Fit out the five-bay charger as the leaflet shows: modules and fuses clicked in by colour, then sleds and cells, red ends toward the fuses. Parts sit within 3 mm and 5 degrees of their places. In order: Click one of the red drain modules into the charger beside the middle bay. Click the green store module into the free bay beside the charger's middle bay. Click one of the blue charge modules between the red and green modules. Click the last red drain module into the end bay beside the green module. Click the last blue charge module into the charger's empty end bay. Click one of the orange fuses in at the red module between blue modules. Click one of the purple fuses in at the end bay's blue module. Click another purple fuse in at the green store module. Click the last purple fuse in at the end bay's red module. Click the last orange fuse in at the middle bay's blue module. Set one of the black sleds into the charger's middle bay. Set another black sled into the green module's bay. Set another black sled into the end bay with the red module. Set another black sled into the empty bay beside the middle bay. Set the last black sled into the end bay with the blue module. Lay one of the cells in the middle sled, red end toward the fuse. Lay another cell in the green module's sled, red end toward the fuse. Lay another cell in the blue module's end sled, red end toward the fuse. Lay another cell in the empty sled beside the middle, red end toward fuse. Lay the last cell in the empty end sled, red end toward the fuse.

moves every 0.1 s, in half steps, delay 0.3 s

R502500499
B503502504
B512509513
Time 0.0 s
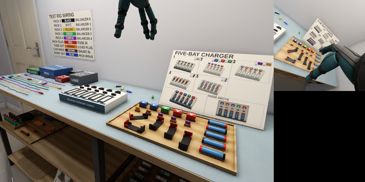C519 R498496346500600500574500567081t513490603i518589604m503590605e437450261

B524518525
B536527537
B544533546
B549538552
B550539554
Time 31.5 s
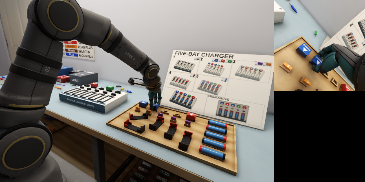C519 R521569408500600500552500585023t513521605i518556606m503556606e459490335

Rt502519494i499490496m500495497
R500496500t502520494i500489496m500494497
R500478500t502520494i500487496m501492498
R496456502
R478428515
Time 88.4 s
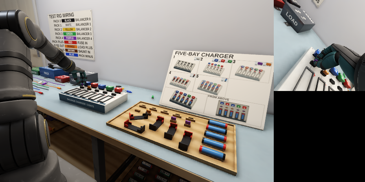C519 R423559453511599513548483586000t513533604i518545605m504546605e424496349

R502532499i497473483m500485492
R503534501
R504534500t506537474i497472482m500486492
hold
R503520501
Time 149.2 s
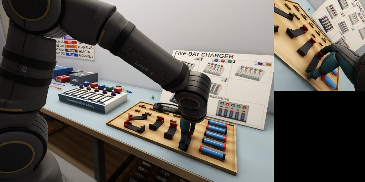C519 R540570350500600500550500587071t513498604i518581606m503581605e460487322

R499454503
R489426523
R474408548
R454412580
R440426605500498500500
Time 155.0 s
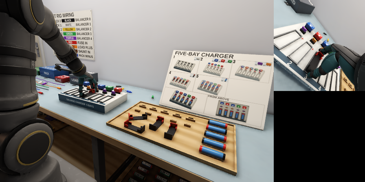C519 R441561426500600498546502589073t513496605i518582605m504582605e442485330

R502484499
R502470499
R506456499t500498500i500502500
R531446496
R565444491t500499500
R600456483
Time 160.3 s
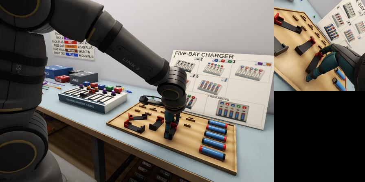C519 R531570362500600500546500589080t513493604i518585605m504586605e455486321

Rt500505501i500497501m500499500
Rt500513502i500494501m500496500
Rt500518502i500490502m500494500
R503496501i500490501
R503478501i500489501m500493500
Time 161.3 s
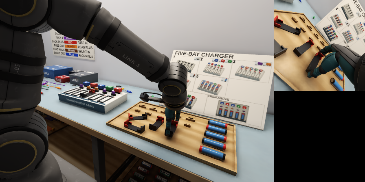C519 R531565363500600500546500589070t513499605i518581606m504581605e453485320

R433448619
R422464624
R413476622
R404484618
R394490611
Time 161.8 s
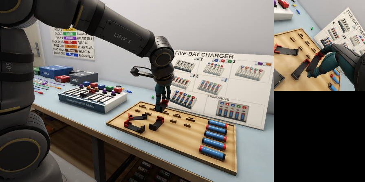C519 R521552381500600499546501589070t513499605i517581606m503581605e446484319

R387496606
R380498596
R374500588
R367500578
R362500569
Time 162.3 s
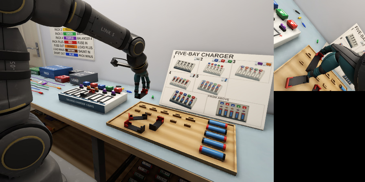C519 R501550402500600499546500589070t513499605i517581606m503581605e443484319

R357500558503500501500
R354500548
R354508537
R359518530
R385536520
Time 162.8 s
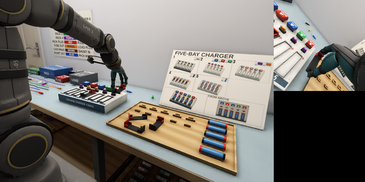C519 R475550416500600500546500589069t513499605i517581606m503581605e440484319

R418548513
R454542507
R477526502501498502500
hold
hold
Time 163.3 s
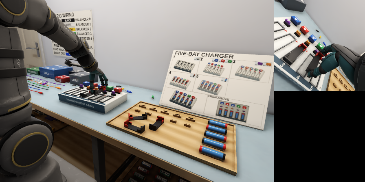C519 R454556420500600501546499589069t513499605i517581606m503581605e439484321

hold
hold
Rt499515501i500490501
hold
R504500500
hold
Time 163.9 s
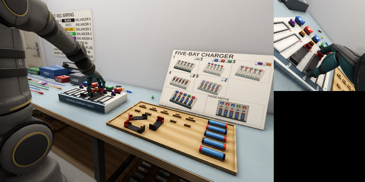C519 R452557420500600501545499589070t513499605i517581606m503581605e439484321

hold
hold
hold
R502504499499502498500
R502508499499504498500
R500512500t501515501
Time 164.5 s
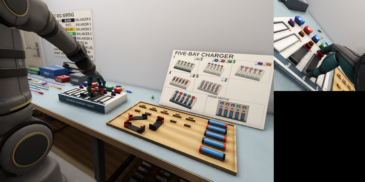C519 R453557420500600501545499589069t512499605i518581606m503581605e439484321

R500514500
R500514500
R502514499
R502510499
hold
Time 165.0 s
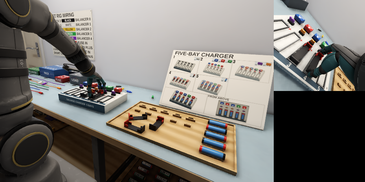C519 R452559420501600500547499589070t512499605i518581606m503581605e440484322

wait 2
Rt501508501i500495501m500497500
Rt500499500i500499500m500499500
R502498499i500501500m500501500
Rt500499500i500502500m500502500
Rt500499500i500502500m500503500
R503498501t500498500i500503500m500503500
R503492501t500495499i500504499m500505500
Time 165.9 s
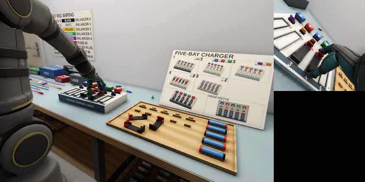C519 R452561420500600500547499588074t513496605i518583606m503583605e440484323

R501484502
R500470500i500502499m500503500
R505458502
R534448506t500499500m500501500
R569446513500502500500
R608458517
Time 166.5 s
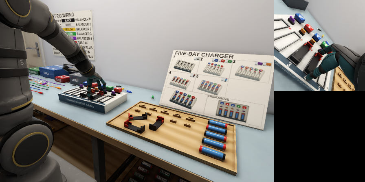C519 R452558420500600501547499588081t512491604i518584606m503588605e439484321

R636472514500504500500
R652486506500504500500
R659494494500504500500
R660498476500504500500
R655500458500504500500
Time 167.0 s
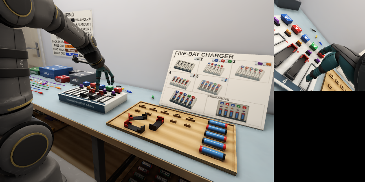C519 R468550422500600500548500588081t512491604i518584606m503588605e442484324

R647500436500506500500
R637502416
R621506397500504500500
R604510381500504500500
R588516369500504500500
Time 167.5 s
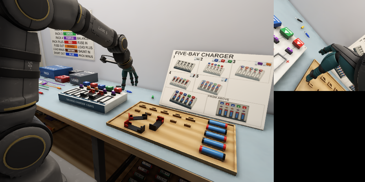C519 R497549416500600500550500586081t512491604i518584606m503588605e448485326

R572526359499504498500
R556540358499504498500
R543554364500504500500
R529566390500504500500
R520568422
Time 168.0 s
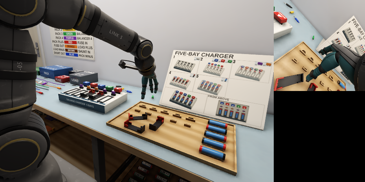C519 R516552392500600500553500585081t512491604i518584606m503588605e446484320

R510554455
R505532478
hold
hold
hold
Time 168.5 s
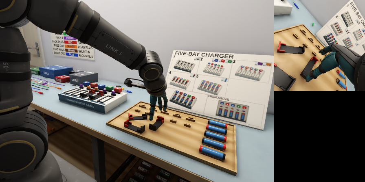C519 R520564375500600501554499584081t512491604i518584606m503588605e446484318

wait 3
R499500503
hold
hold
R500500500
hold
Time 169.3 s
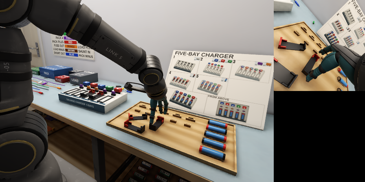C519 R520565374500600500554500584081t512491604i518584606m503588605e446484318

hold
R502508499498502501500
R502516499
R502524499
R500526500
R500524500
R500518500
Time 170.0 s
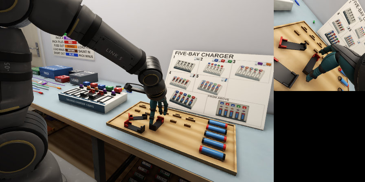C519 R520566374500600500555500584081t512491604i518584606m503588605e447484319

hold
hold
hold
hold
Rt500506501i500498500m500495500
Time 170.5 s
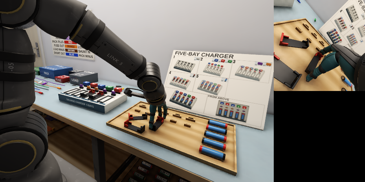C519 R520570374500600499555501583081t512491604i518584606m503588605e448484319

Rt500511501i500493500m500489500
Rt500503501i500501500m500499500
Rt500505501i500499500m500502500
R500490500t500504501i500499501m500504500
R500468500t500509501i500492501m500497500
R494438512t500509501i500492501
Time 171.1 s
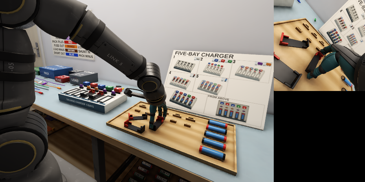C519 R520570374500600499555501583076t512495605i518584606m503585606e448484319

R482410531500498500500t501509501i500491501m500496500
R460404559500496500500t501510501i499492501m500497500
R439414585500494500500t501512501i499490501m500497500
R418436602500494500500t501513501m500496500
R402458610500494500500t501515501i500488501
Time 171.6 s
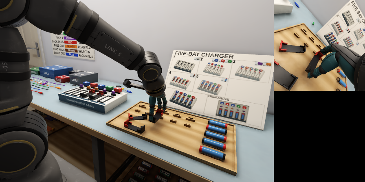C519 R518559377500600500554500584071t512498605i518581606m503582605e443484317

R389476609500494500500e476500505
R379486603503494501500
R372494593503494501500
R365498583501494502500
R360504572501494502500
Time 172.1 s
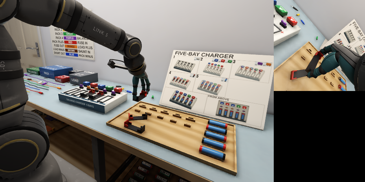C519 R500550397500600499551500586070t513498605i518580606m503582605e438484317

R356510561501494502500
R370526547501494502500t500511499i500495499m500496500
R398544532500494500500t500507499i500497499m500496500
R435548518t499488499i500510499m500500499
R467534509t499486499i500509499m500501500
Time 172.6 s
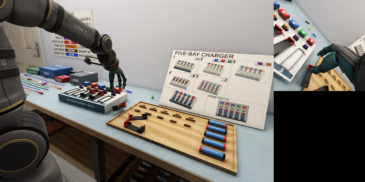C519 R473551411500600500547500588048t513513606i518569607m503578605e434484317

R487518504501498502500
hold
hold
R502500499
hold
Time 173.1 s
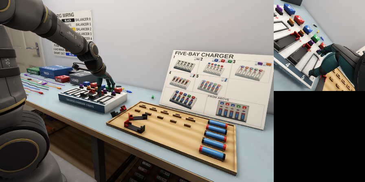C519 R465557414500600500546500589062t512502605i518577605m503578605e435484318

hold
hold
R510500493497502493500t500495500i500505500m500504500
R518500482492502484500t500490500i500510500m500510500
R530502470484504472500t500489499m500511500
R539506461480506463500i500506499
